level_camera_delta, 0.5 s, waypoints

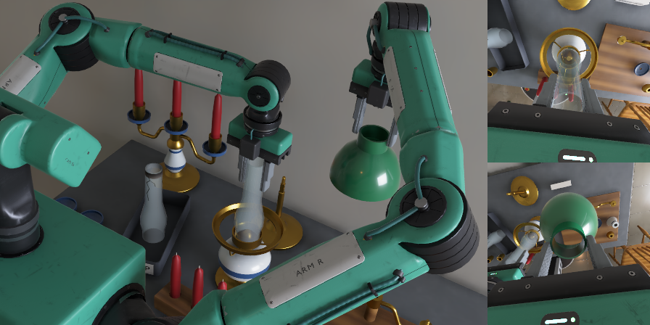R 291 680 996, 0 100 0, 85 0 -52, 55. L 90 822 1017, -1 100 -1, 85 0 -52, 37. Camera 1105, 5 61 79, 100 -8 0

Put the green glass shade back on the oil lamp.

R500499500500500500490 L499495500500499500524
